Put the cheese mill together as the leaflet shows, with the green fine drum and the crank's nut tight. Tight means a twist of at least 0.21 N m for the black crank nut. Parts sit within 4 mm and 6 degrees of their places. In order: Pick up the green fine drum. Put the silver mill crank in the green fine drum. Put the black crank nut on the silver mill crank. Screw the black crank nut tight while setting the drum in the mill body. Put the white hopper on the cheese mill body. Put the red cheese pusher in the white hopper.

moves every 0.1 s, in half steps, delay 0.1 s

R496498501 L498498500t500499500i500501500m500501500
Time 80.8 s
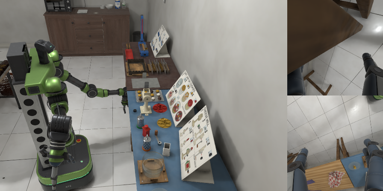C536 R416715399503600495520504598126t500425646i512574647m488574647e397729466 L476872710545588516417548471126t500575645i512426647m488426647e385796679

L471504500t500491500i500509500m500509500
L427512500t500488500i500512500m500512500
L384516499t500489500i500511500m500511500
L360512495500500498500t500489500i500511500m500511500
L362506491496504491500t500489500i500511500m500511500
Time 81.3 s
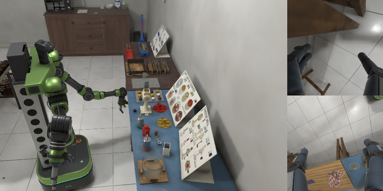C536 R416715399503600495520504598126t500425646i512574647m488574647e397729466 L464873710545588516417548471108t500563646i512438647m488438647e376804677

R498498502 L375500484494512479500t500489500i500511500m500511500
L398492479491518467500t500493500i500504500m500504500
L422482475492522459500t500491500i500507500m500507500
L438470476493522456500t500498500i500503500m500503500
L448462474495522454500t500497500i500504500m500504500
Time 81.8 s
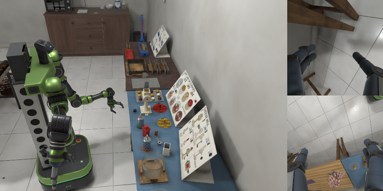C536 R416715399503600495520504598126t500425646i512574647m488574647e397729466 L442872706564577506426563477080t500549646i512451647m488451647e342820667

L452452473497522454500t500488499i500509500m500509500
L454444472501522453500t500475497i500518499m500518499
L454434472505520452500t500494500i500505500m500505500
L451426471507518452500t500509500i500495500m500495500
L451418471509516451500t500516501
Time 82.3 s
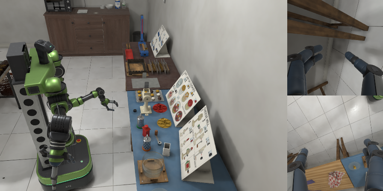C536 R416715399503600495520504598126t500425646i512574647m488574647e397729466 L433860700585552495447584487060t500538645i512460647m488460647e323823657

L449410469513516451500
L456424476511512461500
L473450485507508476500
hold
Li500499500m500499500
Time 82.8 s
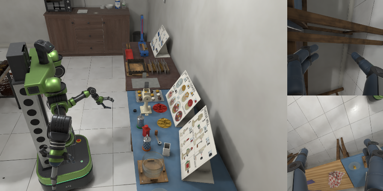C536 R416715399503600495520504598126t500425646i512574647m488574647e397729467 L426846695594532490468594496077t500548646i512454647m488454647e312822648

hold
L498500500
hold
hold
hold
L496500501
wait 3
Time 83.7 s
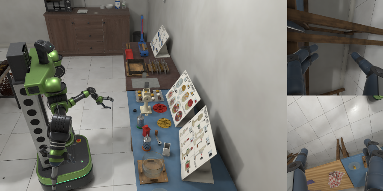C536 R416715399503600495520504598126t500425646i512574647m488574647e397729467 L425846695594531490468595496077t500548646i512453647m488453647e312822648

hold
R498496500
R498492500e500494500 L500494502e498494498
R496484501e500486500 L500486502e498486498
R496476503e500478500 L498476502e498476498
R496468503e500470500 L498468500e498468498
R498458502e500462500 L498460500e498460498
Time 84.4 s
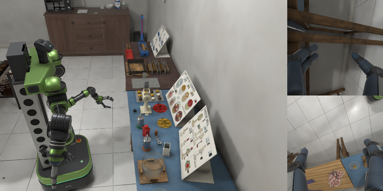C536 R416713399503600495520504598126t500425646i512574647m488574647e397727466 L426844695594531490468595496077t500548646i512453647m488453647e312820648

R498450500e500452500 L498452500e498452498
R498442500e500444500 L498444500e498446498
R496436501e500438500 L498436500e500444500
R496430503e500434500 L498432500e500444500
R496432503e500436500 L500434502e500444500
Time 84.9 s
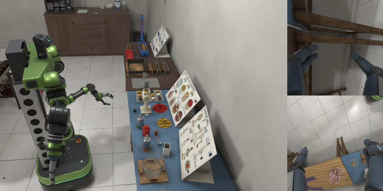C536 R416702399503600495520504598126t500425646i512574647m488574647e397714466 L425833695594532490468595496077t500548646i512453647m488453647e312808648

R496434503e500438500 L500436502e500444500
R498440500e500442500 L500442502e498444500
R498442500e500444500 L498444500e498444498
R498442500e500444500 L498444500e498444498
R496444503e500446500 L498446500e498444498
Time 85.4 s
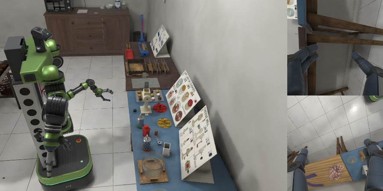C536 R416689399503600495520504598126t500425646i512574647m488574647e397702466 L426821695594532490468595496077t500548646i512453647m488453647e312797648

R496442503e500446500 L498444500e498444498
R496444503e500446500 L498446500e498444498
R496442503e500444500 L498442500e498444498
R498442500e500444500 L498444502e498444498
R498440500e500442500 L498442502e498444498
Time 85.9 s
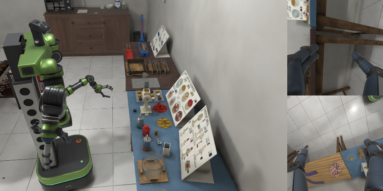C536 R416678399503600495520504598126t500425646i512574647m488574647e397691466 L426809695594531490468595496077t500548646i512453647m488453647e312785648

R498442500e500444500 L498444502e498444498
R496442503e500446500 L498444500e498444498
R496444503e500446500 L498446500e498444498
R496442503e500444500 L498442500e498444498
R496442503e500444500 L498442500e498444498
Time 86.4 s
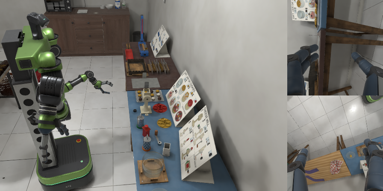C536 R416668399503600495520504598126t500425646i512574647m488574647e397682467 L426799695594531490468595496077t500548646i512453647m488453647e312776648

R496442503e500444500 L498444502e498444498
R496440501e500442500 L498442502e498444500
R496442501e500444500 L498444502e498444500
R496442501e500444500 L498444500e498444498
R496442503e500444500 L498444500e498444498
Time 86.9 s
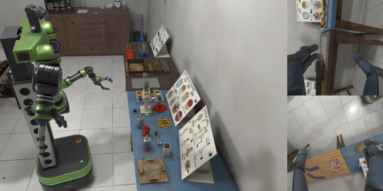C536 R416655399503600495520504598126t500425646i512574647m488574647e397668466 L426786695594531490468595496077t500548646i512453647m488453647e312763648

R498444502e500446500 L498444500e498444498
R498442502e500444500 L498444500e498444498
R498442502e500444500 L498442502e498444500
R496440503e500442500 L498442502e498444500
R496440501e500444500 L498442502e498444500
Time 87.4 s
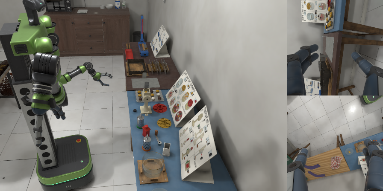C536 R416645399503600495520504598126t500425646i512574647m488574647e397659467 L426776695594532490468595496077t500548646i512453647m488453647e312754648

R496442501e500444500 L498444500e498444498
R496442501e500444500 L498444500e498444498
R496442503e500444500 L498444500e498444498
R496442503e500444500 L498444500e498444498
R496442503e500444500 L498444502e498444498
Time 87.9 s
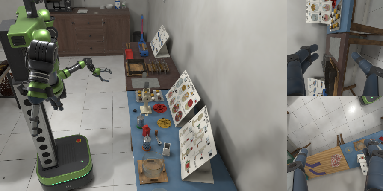C536 R416632399503600495520504598126t500425646i512574647m488574647e397645467 L426764695594532490468595496077t500548646i512453647m488453647e312740648

R496444503e500444500 L498444502e498444498
R496444503e500446500 L498444502e498444498
R496444503e500446500 L498446500e498444498
R496448501e500450500 L498450500e498444498
R496454501e500456500 L498456500e498444498
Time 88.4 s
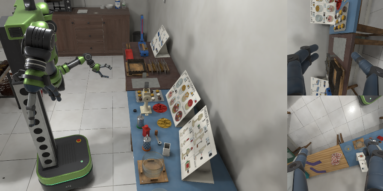C536 R416621399503600495520504598126t500425646i512574647m488574647e397634467 L426753695594531490468595496077t500548646i512453647m488453647e312729648

R496462501e500464500 L498462502e498452498
R496470503 L498470502e498466498
R496480503 L498480502e498480498
hold
hold
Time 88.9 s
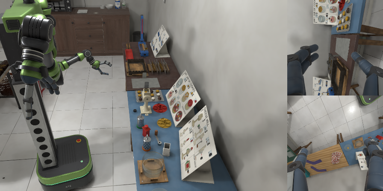C536 R416615399503600495520504598126t500425646i512574647m488574647e397629466 L426747695594531490468595496077t500548646i512453647m488453647e312722648

hold
hold
R496490503 L496492501
R496476503e500478500 L496478501e498482498
R496458503e500460500 L496460501e498464498
R496442501e500444500 L498444502e498450498
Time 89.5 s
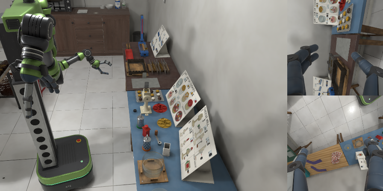C536 R416613399503600495520504598126t500425646i512574647m488574647e397626467 L426744695594531490468595496077t500548646i512453647m488453647e312720648

R496436501e500436500 L498436502e498444500
R496434501e500436500 L498436502e498442500
R496440503e500442500 L498440500e498442498
R496452503e500454500 L498454500e496442499
R496470503 L498472500
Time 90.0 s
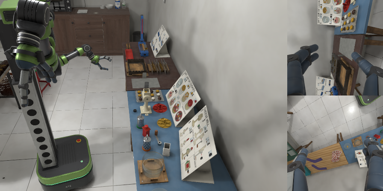C536 R416601399503600495520504598126t500425646i512574647m488574647e397614467 L426732695594531490468595496077t500548646i512453647m488453647e312708648

hold
hold
hold
hold
B505497498
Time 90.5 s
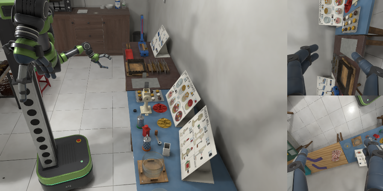C536 R416599399503600495520504598126t500425646i512574647m488574647e397613467 L426730695594532490468595496077t500548646i512453647m488453647e312706648

B514493493
B525488488
L508502500500500500500 B534483484
B542478481
B549475478
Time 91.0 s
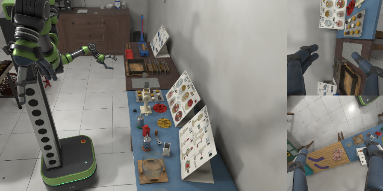C536 R420598394503600495524504597126t500425646i512574647m488574647e403613463 L442730689594531486468595497077t500548646i512453647m488453647e324706647

B554472475
B556471473
B556470473
B556471474
L494498502 B553472475
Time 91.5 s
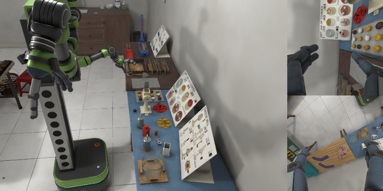C536 R436599378502600495534504594126t500425646i512574647m488574647e427613447 L489730669592531476468595501077t500548646i512453647m488453647e369706639

B549475477
B543478480
B535482483
B526487488
B517492492
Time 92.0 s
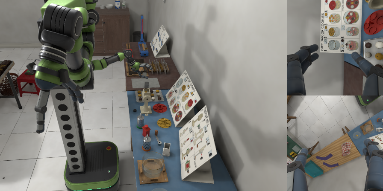C536 R445599366502600495541504591126t500425646i512574647m488574647e439613436 L518730653590531470468595503077t500548646i512453647m488453647e396705632

hold
hold
hold
hold
hold
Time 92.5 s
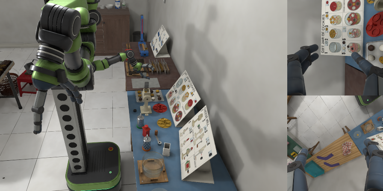C536 R443598366502600494541504591126t500425646i512574647m488574647e440613435 L519730652590531469469595503077t500548646i512453647m488453647e398705631

hold
R503500501 E509504
E532516
E564531
E590544
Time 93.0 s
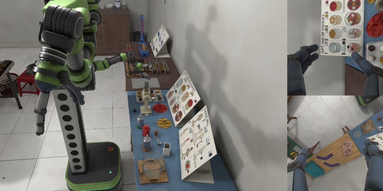C536 R445599365502600495541504591126t500425646i512574647m488574647e441613435 L520730652590531469468595503077t500548646i512453647m488453647e398706631

E599549
E587543
E558528
hold
hold
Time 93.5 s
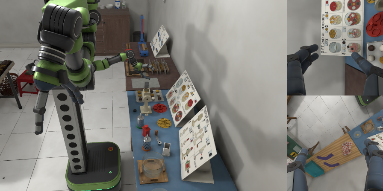C536 R444599366502600495541504591126t500425646i512574647m488574647e441613435 L520730652590531469468595503077t500548646i512453647m488453647e398706631

hold
hold
hold
hold
R524536501499508490500t500503500i500497500m500497500
R553574498498516482500t500512500i500489500m500489500
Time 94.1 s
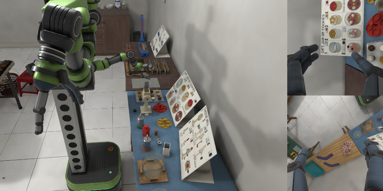C536 R445600366503600494542504591126t500426646i512573647m488573647e441614435 L520730652590531469468595503077t500548646i512453647m488453647e398706631

R575604499497522475500i500488500m500488500 L498500502
R583616499497526473500t500511499i500489499m500489499
R584618506497528471500t500510499i500490499m500490499
R583620512497528470500t500511500i500489500m500489500
R582620520497528470500t500512500i500488500m500488500
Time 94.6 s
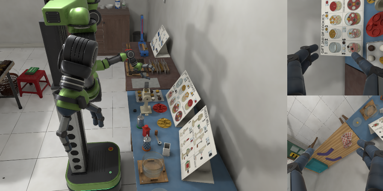C536 R462622365520597490557497582095t500443645i512555646m488555646e446633439 L520730652590531469468595503077t500548646i512453647m488453647e398706631

R580620525497530470500t500510501i500492501m500492501
R579618529499530470500t500502500i500498500m500498500
R580618535499530470500t500507500i500495500m500495500
R580616541502530468500t500519498i500485499m500485499
R579616547502532468500t500505500i500496500m500496500
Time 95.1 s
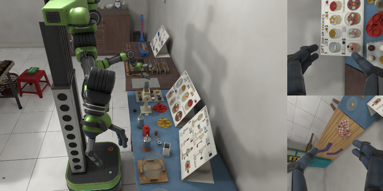C536 R479647371537591483571484568071t500457646i512544647m488544647e451655449 L520730652590531469468595503077t500548646i512453647m488453647e398706631

R578612555502532468500t500495500i500503500m500503500
R579610561504532466500
R579604569504532466500t500493500i500505500m500505500
R578600575506532464500
R579594584508532465500
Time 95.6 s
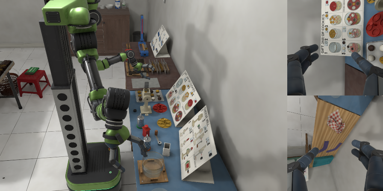C536 R497669382553581474579465550077t500452646i512547647m488547647e453675464 L520730652590531469468595503077t500548646i512453647m488453647e398706631

R578590590510530463500
R576586595514530463500
R573582601516530464500
R570578607518530464500
R566574610520530466500
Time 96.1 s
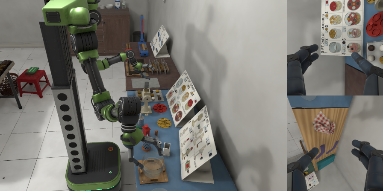C536 R513687401565569468576442529078t500452646i512547647m488547647e452690482 L520730652590531469468595503077t500548646i512453647m488453647e398706631

R561570616524530467500
R557568621526530469500
R548566626529532471500
R542564628531532473500
R533562631535530476500
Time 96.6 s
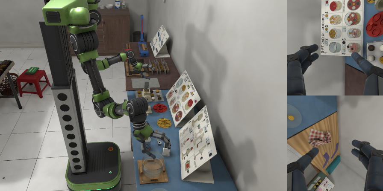C536 R525701425571560463565424501078t500452646i512547647m488547647e448699500 L520730652590531469468595503077t500548646i512453647m488453647e398706631

R527562632537530478500
R521562633537528480500
R517562635536526484500
R512560636538522486500
R508560638538518488500
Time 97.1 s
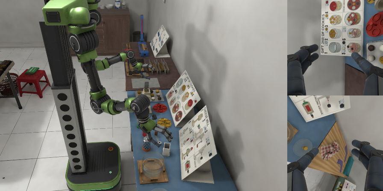C536 R531714452572559464551420469078t500452646i512547647m488547647e439704515 L520730652590531469468595503077t500548646i512453647m488453647e398706631

R502560637537516490500
R498560637537512492500
R494558636537510492500
R492556638537508494500
R488554638537506494500
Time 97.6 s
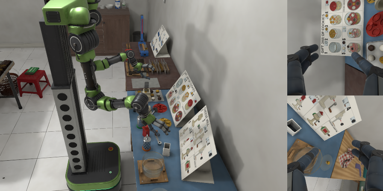C536 R531725477572563471543427447078t500452646i512547647m488547647e430706524 L520730652590531469468595503077t500548646i512453647m488453647e398706631

R484552639537504496500
R480552639537502496500
R478550638537500494500
R476548638537500494500
R472548636537498494500
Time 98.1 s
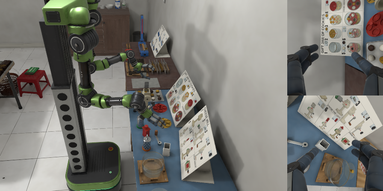C536 R528736506574566485539441429078t500452646i512547647m488547647e416706530 L520730652590531469468595503077t500548646i512453647m488453647e398706631

R468546635539498494500
R462546635539498492500
R454546634541498493500
R445546631541500495500
R433546623541502497500
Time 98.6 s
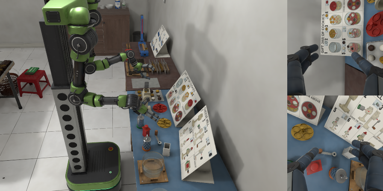C536 R521746536576564505537463415078t500452646i512547647m488547647e399704531 L520730652590531469468595503077t500548646i512453647m488453647e398706631

R424548616543506497500
R411554605542510501500
R399558591542514503500
R387564570537520508500
R384564547533522512500
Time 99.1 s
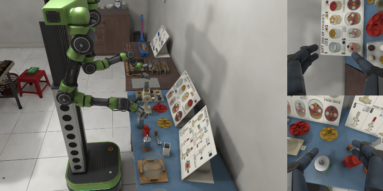C536 R503757558577562516529489405078t500452646i512547647m488547647e383698524 L519730652590531469468595503077t500548646i512453647m488453647e398706631

R413548524523516511500
R449528508
hold
hold
hold
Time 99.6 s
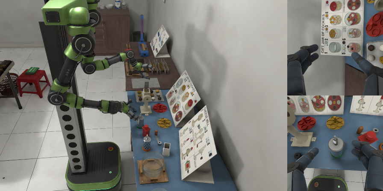C536 R492763561575564517523500403078t500452646i512547647m488547647e377694519 L519730652590531469468595503077t500548646i512453647m488453647e398706631

hold
hold
hold
R498498500
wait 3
R512522501500502500500
R524546505
R536562506
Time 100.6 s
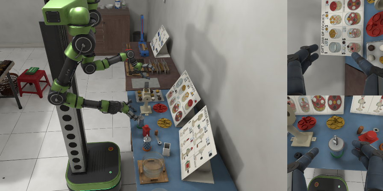C536 R493765561575564517522500403078t500452646i512547647m488547647e379695519 L519730652590531469468595503077t500548646i512453647m488453647e398706631

R538564506
R534554506
R524544505
R514526504
hold
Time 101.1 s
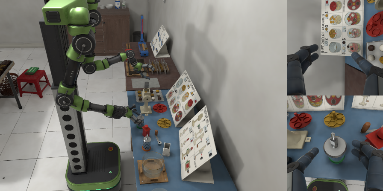C536 R500776562575564517522500402078t500452646i512547647m488547647e388699521 L520730652590531469468595503077t500548646i512453647m488453647e398706631

hold
R500500500t500504500i500496500m500496500
Rt500512500i500488500m500488500
hold
Rt500512500i500488500m500488500
